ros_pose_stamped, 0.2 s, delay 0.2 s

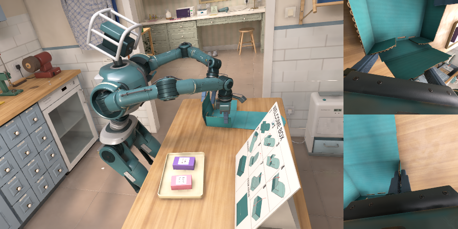R 560 -39 926, -1 4 -100, -1 -100 -4, 4. L 451 112 960, -18 -50 -85, -28 -80 53, 109. Base. Camera 658 -1138 1607, -29 83 -49, 96 25 -15
right_pose: {position: {x: 0.5596, y: -0.0389, z: 0.9256}, orientation: {x: -1.000, y: 0.005, z: 0.006, w: 0.021}}
right_gripper: {position: 0.0041}
left_pose: {position: {x: 0.4510, y: 0.1117, z: 0.9605}, orientation: {x: 0.948, y: -0.164, z: -0.048, w: 0.270}}
left_gripper: {position: 0.1086}
base: {forward: 0.0000, left: 0.0000, turn_left: 0.000}

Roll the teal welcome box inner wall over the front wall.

right_pose: {position: {x: 0.5581, y: -0.0337, z: 0.9242}, orientation: {x: -1.000, y: -0.004, z: 0.002, w: 0.003}}
right_gripper: {position: 0.0002}
left_pose: {position: {x: 0.4788, y: 0.0998, z: 0.9549}, orientation: {x: 0.975, y: -0.028, z: -0.002, w: 0.222}}
left_gripper: {position: 0.0946}
